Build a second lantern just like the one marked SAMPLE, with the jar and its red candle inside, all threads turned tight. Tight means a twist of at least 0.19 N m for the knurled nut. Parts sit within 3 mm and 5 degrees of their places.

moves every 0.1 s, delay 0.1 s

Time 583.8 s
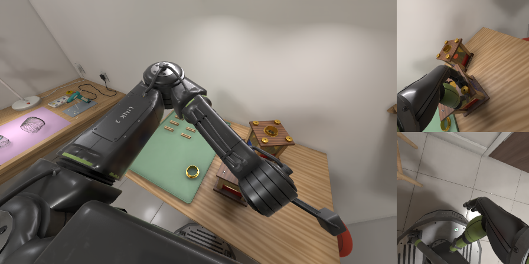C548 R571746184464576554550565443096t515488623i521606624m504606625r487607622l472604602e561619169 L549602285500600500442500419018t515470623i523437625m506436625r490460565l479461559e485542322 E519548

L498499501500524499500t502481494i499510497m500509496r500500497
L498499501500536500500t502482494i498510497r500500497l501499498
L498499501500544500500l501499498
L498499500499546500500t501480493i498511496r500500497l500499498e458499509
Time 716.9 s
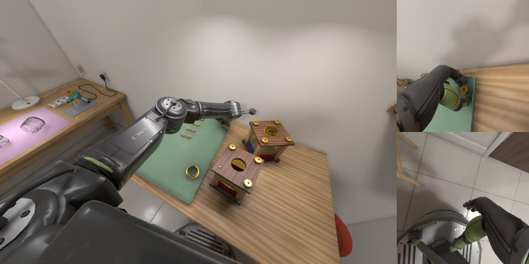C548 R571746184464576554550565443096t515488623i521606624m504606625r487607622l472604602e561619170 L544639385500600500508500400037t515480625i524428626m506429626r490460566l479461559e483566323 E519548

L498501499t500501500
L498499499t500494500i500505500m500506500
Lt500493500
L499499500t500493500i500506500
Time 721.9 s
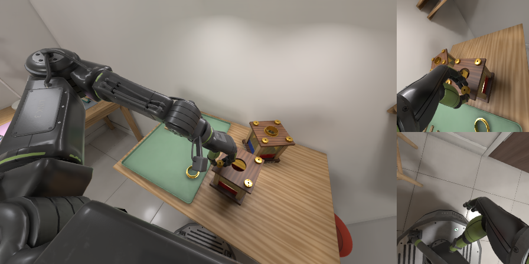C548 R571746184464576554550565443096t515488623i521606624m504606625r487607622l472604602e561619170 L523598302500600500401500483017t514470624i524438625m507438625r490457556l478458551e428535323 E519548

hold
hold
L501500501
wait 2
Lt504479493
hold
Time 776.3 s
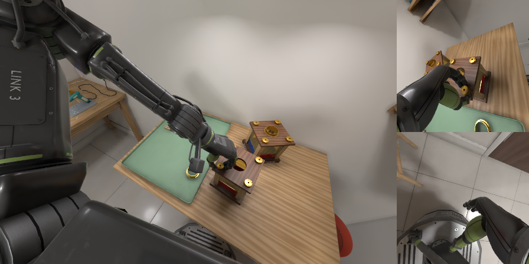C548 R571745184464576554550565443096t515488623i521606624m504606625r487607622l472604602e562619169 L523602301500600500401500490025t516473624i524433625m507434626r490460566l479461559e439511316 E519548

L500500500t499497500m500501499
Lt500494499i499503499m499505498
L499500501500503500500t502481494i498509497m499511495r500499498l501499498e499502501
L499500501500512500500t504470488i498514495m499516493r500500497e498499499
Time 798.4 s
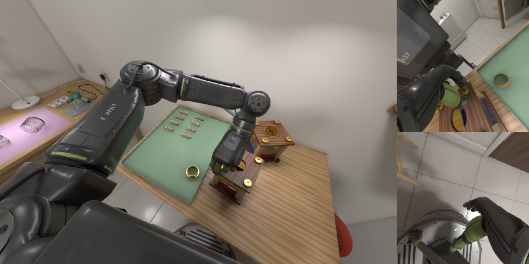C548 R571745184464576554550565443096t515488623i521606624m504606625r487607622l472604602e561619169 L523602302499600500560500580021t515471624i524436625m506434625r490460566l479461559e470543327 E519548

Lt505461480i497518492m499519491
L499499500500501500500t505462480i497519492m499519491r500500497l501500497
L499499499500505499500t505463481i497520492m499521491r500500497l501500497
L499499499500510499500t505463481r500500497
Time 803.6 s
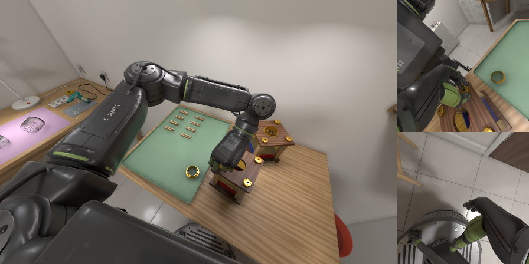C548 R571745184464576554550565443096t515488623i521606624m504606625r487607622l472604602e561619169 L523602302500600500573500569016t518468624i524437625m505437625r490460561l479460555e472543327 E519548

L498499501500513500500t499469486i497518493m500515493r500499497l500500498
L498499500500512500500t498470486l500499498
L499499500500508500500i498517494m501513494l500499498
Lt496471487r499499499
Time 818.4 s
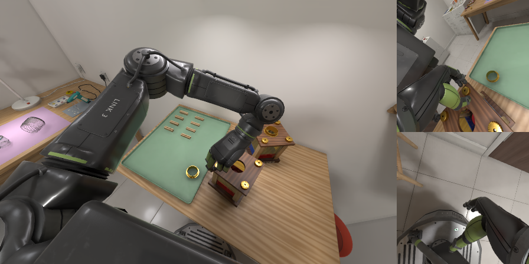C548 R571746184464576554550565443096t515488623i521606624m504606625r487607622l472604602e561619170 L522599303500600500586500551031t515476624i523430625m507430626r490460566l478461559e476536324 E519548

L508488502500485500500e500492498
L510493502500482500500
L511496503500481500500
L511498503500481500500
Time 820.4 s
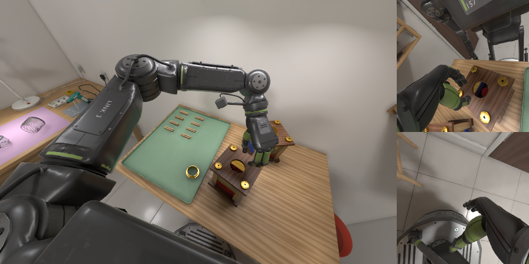C548 R571746184464576554550565443096t515488623i521606624m504606625r487607622l472604602e561619170 L547594305499600500465500594031t515476624i523430625m507430626r490460566l478461559e469540327 E519548

L511501500501481499500
L511502500501481499500
L511503499500481500500
L511503499500481500500
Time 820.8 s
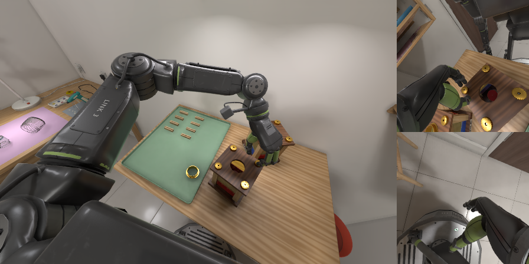C548 R571746184464576554550565443096t515488623i521606624m504606625r487607622l472604602e561619170 L552595305500600500440500580031t515476624i523430625m507430626r490460566l478461559e467539327 E519548

L511503499500482499500e500488497
L509502500500486499500
L506501500500490500500
L502500500500495500500
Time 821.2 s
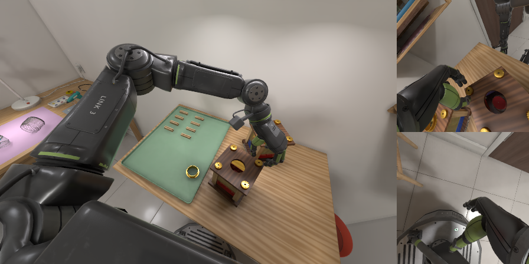C548 R571745184464576554550565443096t515488623i521606624m504606625r487607622l472604602e561619169 L557596305500600500422500563031t515476624i523430625m507430626r490460566l478461559e467534326 E519548

hold
hold
hold
hold
L498501500
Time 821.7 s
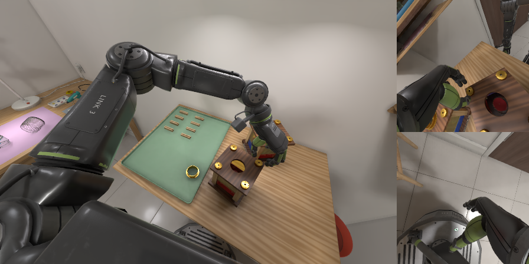C548 R571745184464576554550565443096t515488623i521606624m504606625r487607622l472604602e561619169 L557596305500600500421500561031t515476624i523430625m507430626r490460566l478461559e467533326 E519548

L497503499
L496506499
L496508500500499500500
L497509500
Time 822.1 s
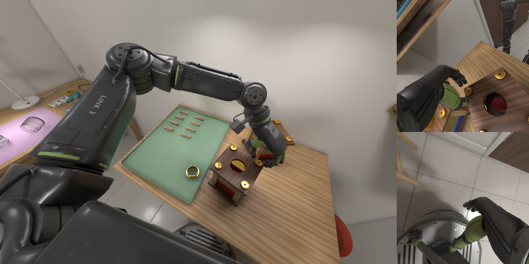C548 R571745184464576554550565443096t515488623i521606624m504606625r487607622l472604602e561619169 L557598304500600500421500561031t515476624i523430625m507430626r490460566l478461559e467534326 E519548

L498508500
L498507500
L499504500
L499502500
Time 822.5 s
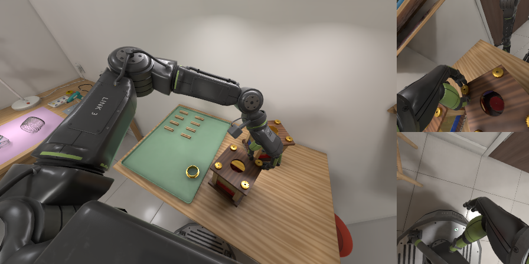C548 R571745184464576554550565443096t515488623i521606624m504606625r487607622l472604602e561619169 L556602304500600500420500560031t515476624i523430625m507430626r490460566l478461559e466536327 E519548

hold
hold
hold
L501499500
L502499499t500494500i500505500m500507500
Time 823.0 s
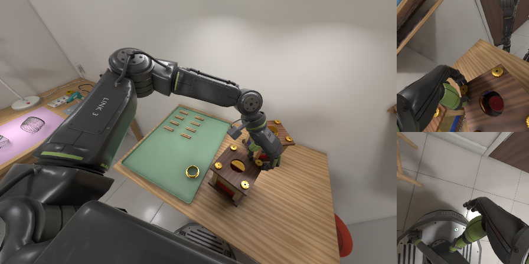C548 R571745184464576554550565443096t515488623i521606624m504606625r487607622l472604602e561619169 L556602304500600500420500560031t515476624i523430625m507430626r490460566l478461559e466536327 E519548

Lt500496499i500502500m500503499
Lt501482495i499508498m499509496r500500499l501500498
Lt500496500i500504500m500506500r500500501l501500500
Lt500504501m500499501
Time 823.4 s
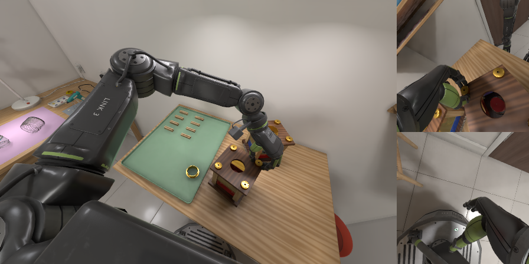C548 R571745184464576554550565443096t515488623i521606624m504606625r487607622l472604602e561619169 L557602304500600500420500560021t515471623i523434625m506435624r490460565l479461559e467536327 E519548

Lt501492498i500502500m500503499r500499500
Lt503474490i499510496m499511494r500500497l500500498
Lt505460480i497518492m499519490
L499499500500501500500t505461480i497518492r500500497l501500497
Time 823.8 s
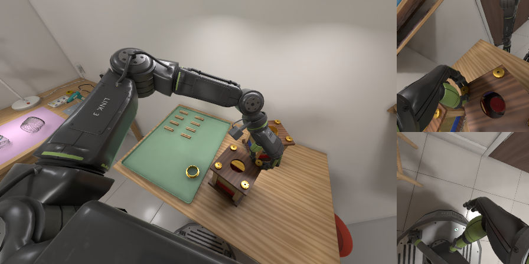C548 R571745184464576554550565443096t515488623i521606624m504606625r487607622l472604602e561619169 L557602304500600500420500560018t516469624i523437625m506436624r490459565l479461559e467536327 E519548

L500499500500506499500t504464482i497518493m499519491r500500497l501500497
L500499500500512499500t502471488i499514495m500515494
L500499501500514500500m500515494r500500497l500500498e509509500
L501499501500515500500t502467484i498516494m501517492r500500497l500500498
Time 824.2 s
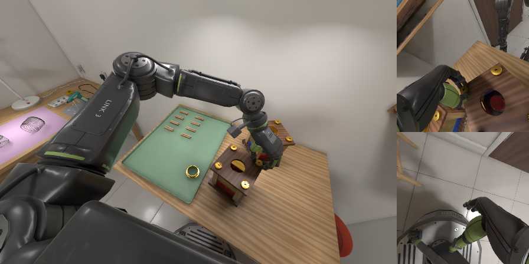C548 R571745184464576554550565443096t515488623i521606624m504606625r487607622l472604602e561619169 L557602304500600500426500567016t517468623i523438624m504437624r490460561l479461555e468539327 E519548

L500499500500515500500t501463481i497518493m500519491l500500498
L500499500500514500500t500462480i497519493m499519491r500499497l500499498
L499499500500514500500m499519491
L499499500500514500500t497462480l500499499
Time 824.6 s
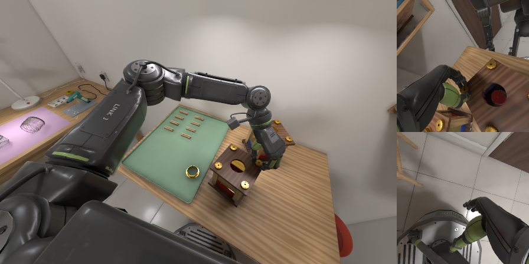C548 R571745184464576554550565443096t515488623i521606624m504606625r487607622l472604602e561619169 L557602304500600500442500582015t521467623i524438624m506437624r490460558l479460553e472543327 E519548

L500499500500509500500
Lt495464481i495519492r500499499l500499499
Lt493465481i495518492m500517491
Lt492466482i496518493m500516492r499499499
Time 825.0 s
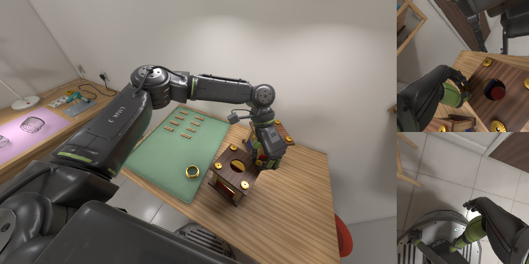C548 R571745184464576554550565443096t515488623i521606624m504606625r487607622l472604602e561619169 L557602304500600500453500588014t523467623i525438625m505439624r490459557l478459552e475545326 E519548

L499499500500502500500t491466483i497518493m501515492r499498499
L500499500500506500500e507498498
L499499500500510500500
L499499499500508500500t490466483
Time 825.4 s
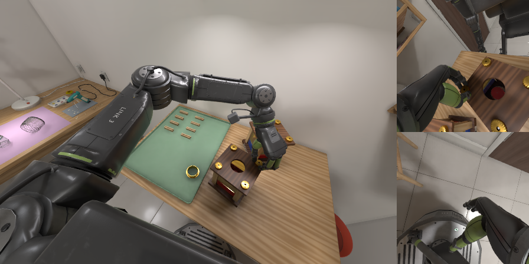C548 R571745184464576554550565443096t515488623i521606624m504606625r487607622l472604602e561619169 L557602304500600500456500590014t522467623i524438625m505438624r490457556l478458551e476545326 E519548

L499499499500504501500
Lt489467483i497517493m500516492
hold
L499499500500502500500t489467484m500516493
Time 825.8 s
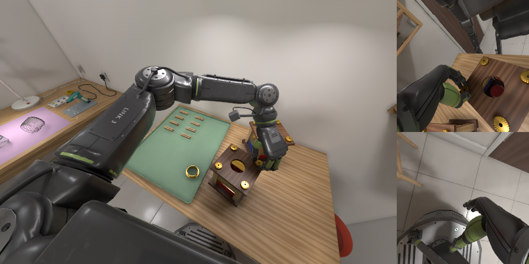C548 R571745184464576554550565443096t515488623i521606624m504606625r487607622l472604602e561619169 L557602304500600500463500593015t521467623i524438625m506437624r490457556l478458551e478545325 E519548

L499499500500507500500
L499499500500511500500t489467483m500516492
L499499500500508500500
Lt489467483i498516494
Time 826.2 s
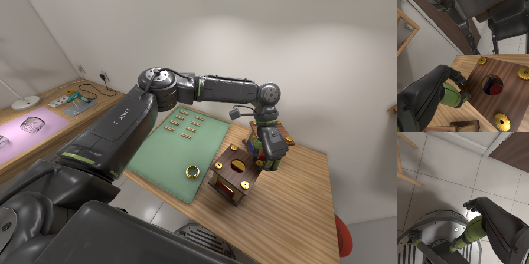C548 R571745184464576554550565443096t515488623i521606624m504606625r487607622l472604602e561619169 L557602304500600499470501595015t520467624i524438625m506437625r490457556l478458551e480546325 E519548

L499499500
hold
Lt498474489i497512495m499513494
Lt499491498i499504499m500505499
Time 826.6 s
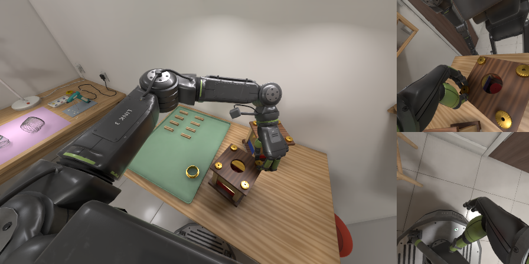C548 R571745184464576554550565443096t515488623i521606624m504606625r487607622l472604602e561619169 L557602304500600499472501596016t511468623i525438625m507436625r490457556l478458551e480547325 E519548

Lt501501500i500499500m500499500
Lt500503500i500497500m501497500
Lt500504499i500495500m500495500
Lt501507500i499493500m500493500r500502504l500500503
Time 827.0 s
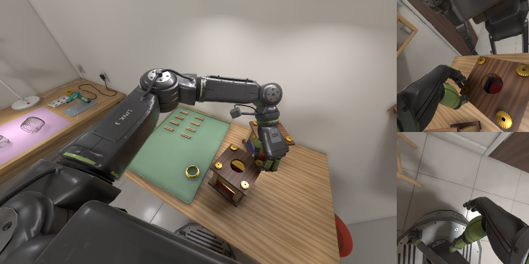C548 R571745184464576554550565443096t515488623i521606624m504606625r487607622l472604602e561619169 L557602304500600499473501596021t513471624i525435625m507434625r490457556l478458551e480547325 E519548

Li499496500m500496500l500501503
Lt502503501m500499500r500502507l501502506
Li500500501r500500504
Li500500501r500500504l500500503
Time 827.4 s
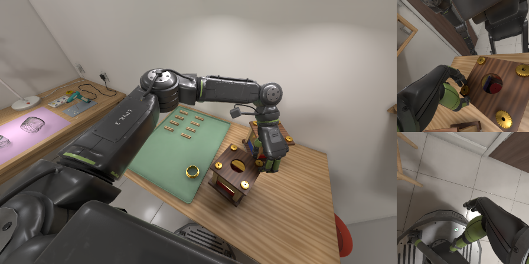C548 R571745184464576554550565443096t515488623i521606624m504606625r487607622l472604602e561619169 L557602304500600500473500596032t514477624i524430625m506430625r490459561l478460556e481547325 E519548

Ll500500502
Lr500500502
Lr500500502
L499497500l501500501
L498486500r500501501
L494474502t501506500i500494500m500494500
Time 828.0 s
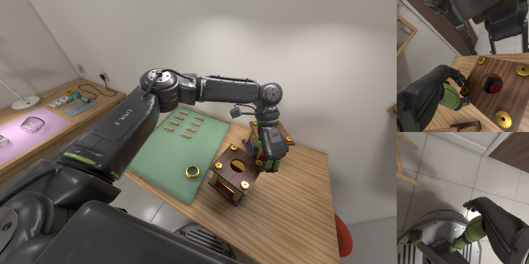C548 R571745184464576554550565443096t515488623i521606624m504606625r487607622l472604602e561619169 L557602304500600500473500596031t514476624i524430626m506430625r490459565l478460559e481547325 E519548

L479469507501501500500t501516500i500484500m500483500e482482504
L463469512500502500500e468480506
L454472515500502500500t500511500m500490500e460485507
L451476516500503500500e459489505
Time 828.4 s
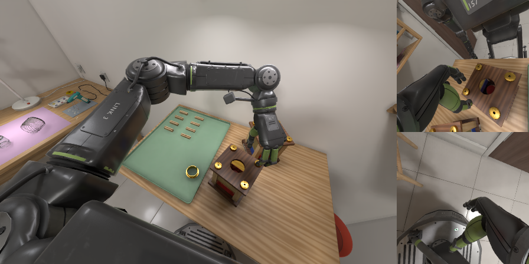C548 R571746184464576554550565443096t515488623i521606624m504606625r487607622l472604602e561619169 L549590307500600500474500597057t515488624i524417626m506417625r490460566l479460559e472540326 E519548

L449483513e456492503
L448494509499502501500e454498501
L448506506499503501500e454504499
L451518504500503501500e457511498
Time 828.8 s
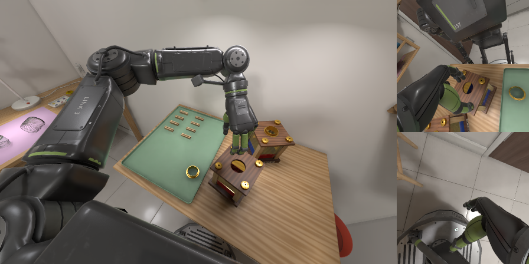C548 R571746184464576554550565443096t515488623i521606624m504606625r487607622l472604602e561619169 L527583313501600500477500597064t515493624i524414626m506414625r490460566l479460559e452536328 E519548

L462532501500502501500e466517498
L471544499499502500500e474520498
L476549498
L477550497500501501500
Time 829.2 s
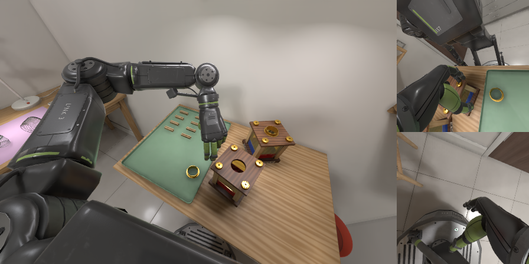C548 R571745184464576554550565443096t515488623i521606624m504606625r487607622l472604602e562619169 L510596313500600500481500598064t515493624i524414626m506414625r490460566l479460559e437543327 E519548

L477549497
L478547497500501500500e485520496
L484539498e491515497
L492528499500501500500
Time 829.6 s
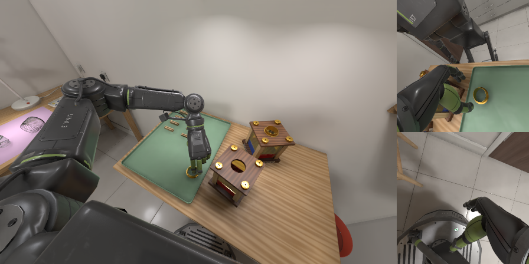C548 R571745184464576554550565443096t515488623i521606624m504606625r487607622l472604602e561619169 L500618312500600500482500598064t515493624i524414626m506414625r490460566l479460559e429553326 E519548

L497515500
hold
L500499500
hold
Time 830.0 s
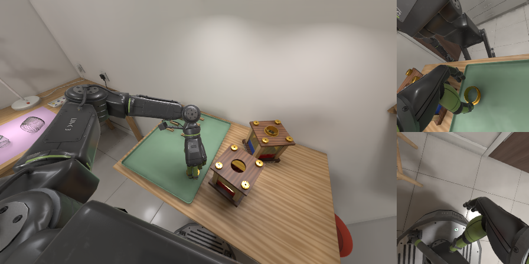C548 R571745184464576554550565443096t515488623i521606624m504606625r487607622l472604602e561619169 L498626312500600500483500599064t515493624i524414626m506414625r490460566l479460559e428557325 E519548

hold
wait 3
L502499500
hold
hold
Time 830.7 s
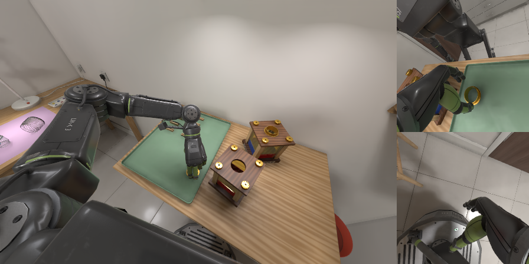C548 R571745184464576554550565443096t515488623i521606624m504606625r487607622l472604602e562619169 L498626312500600500483500599064t515493624i524414626m506414625r490460566l479460559e429557325 E519548

hold
L501507502
L503514504
L503515503
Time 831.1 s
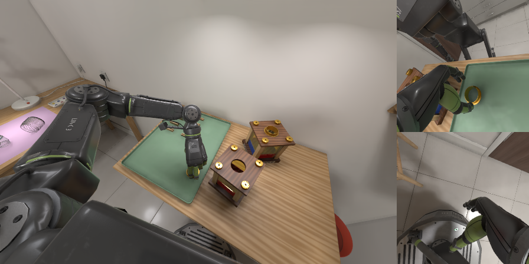C548 R571745184464576554550565443096t515488623i521606624m504606625r487607622l472604602e562619169 L498627312500600500483500599064t515493624i524414626m506414625r490460566l479460559e429558325 E519548

L501514502
L500514501
L500513499
L500507499
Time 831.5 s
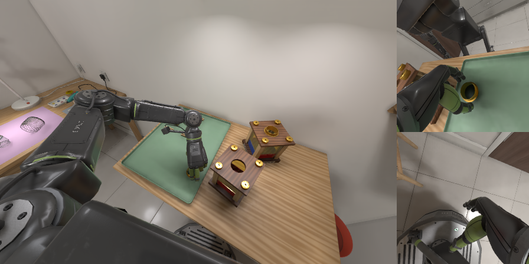C548 R571745184464576554550565443096t515488623i521606624m504606625r487607622l472604602e561619169 L499634313499600500483500599064t515493624i524414626m506414625r490460566l479460559e431561326 E519548

L500502500
hold
Lt500494500i500504500m500505500
hold
Lt500494500i500504500m500505500
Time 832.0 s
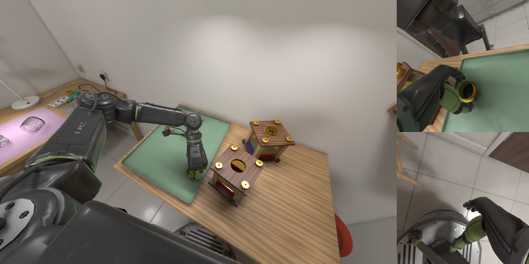C548 R571745184464576554550565443096t515488623i521606624m504606625r487607622l472604602e561619169 L499636313499600500483500599062t515492624i524415626m506415625r490460566l479460559e431563326 E519548

Lt500495500i500505500m500505500
Lt500496500i500505500m500505500
Lt500496500i500505500m500505500
Lt500496500i500506500m500505500
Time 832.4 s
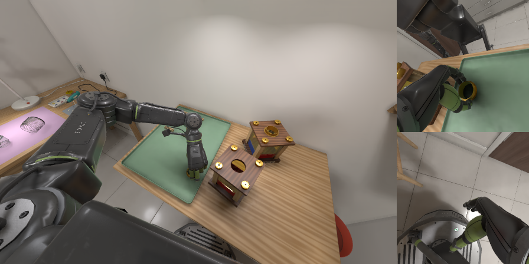C548 R571745184464576554550565443096t515488623i521606624m504606625r487607622l472604602e562619169 L499636313500600500483500599049t515485624i524421626m506422625r490460566l479460559e431563326 E519548

Lt500501500i500501500m500505500
Lt500494499i499503499m500502499
Lt501487499i499505499m500504499r500500497l500500498
Lt501480497i499508499m500506498
Lt501482497i499508499r500500497l501500497
Lt501482497i499511499m500509498r500500497
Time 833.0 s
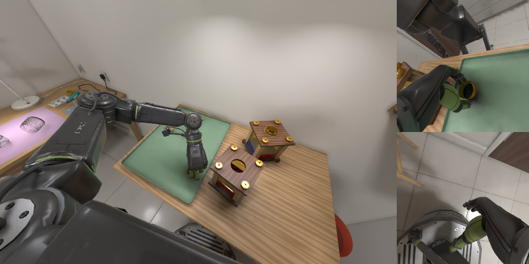C548 R571745184464576554550565443096t515488623i521606624m504606625r487607622l472604602e562619169 L499636313500600500483500599044t515483624i524423625m506424625r490460564l479460558e431563326 E519548

Li499511498l501499498
Lr500500497l500500498
hold
Lr500499497l500500498
L499497500
L499491500e499492500
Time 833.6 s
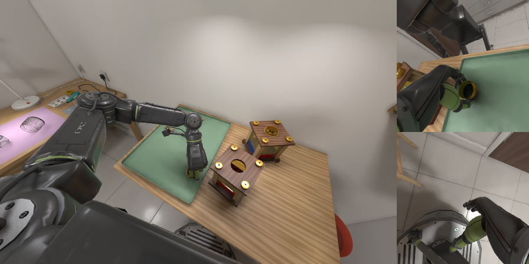C548 R571745184464576554550565443096t515488623i521606624m504606625r487607622l472604602e562619169 L499636313499600500483500599044t515483624i524424625m506425625r490460559l479460554e431563326 E519548

L501479500r500499498l500499498e498486501
L503463500e497481501
L508453500e500479501
L515452499r500499499l500499499e507479503
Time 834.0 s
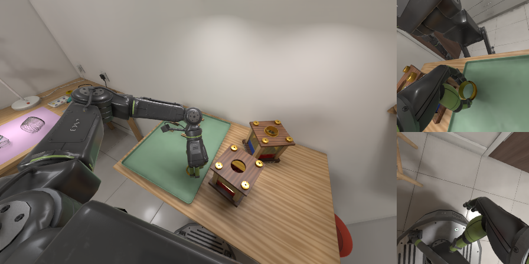C548 R571745184464576554550565443096t515488623i521606624m504606625r487607622l472604602e561619169 L500627313500600500483500599044t515483624i524424625m506425625r490459557l478459552e430557326 E519548

L520454498e514479504
L523454498e517479504
L523455498500500500500e519479503
L523455498e520479502
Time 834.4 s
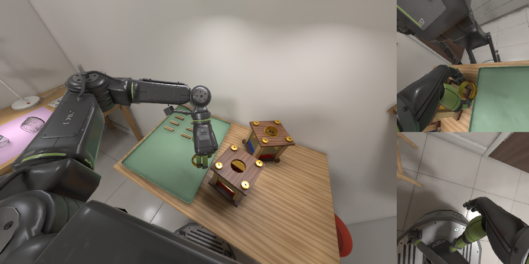C548 R571746184464576554550565443096t515488623i521606624m504606625r487607622l472604602e561619170 L508606312500600500483500599044t515483624i524424625m506425625r490458556l478458551e435548327 E519548

L525458497e523480502
L529463495e527482501
L532478492e529487501
L534499489
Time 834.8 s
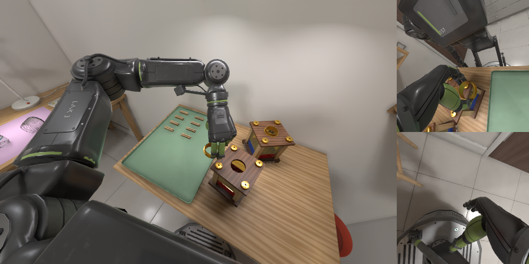C548 R571745184464576554550565443096t515488623i521606624m504606625r487607622l472604602e561619169 L519588311500600500483500599044t515483624i524424625m506425625r490458556l478458551e446539328 E519548

L534514488
L533520488
L529518489e529508499
L522513492e522503498
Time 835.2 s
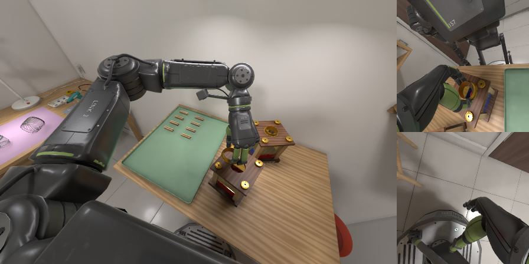C548 R571746184464576554550565443096t515488623i521606624m504606625r487607622l472604602e561619169 L534592305499600500483500599044t515483624i524424625m506425625r490458556l478458551e460541328 E519548

L513507494e514503499
L504503497
L500500500
hold
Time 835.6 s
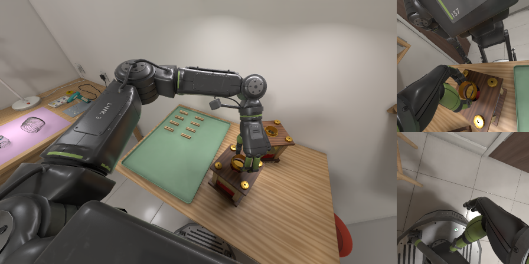C548 R571746184464576554550565443096t515488623i521606624m504606625r487607622l472604602e561619170 L540596303499600500483500599044t515483624i524424625m506425625r490458556l478458551e467543328 E519548

hold
Lt502482497r499499500
hold
hold
hold
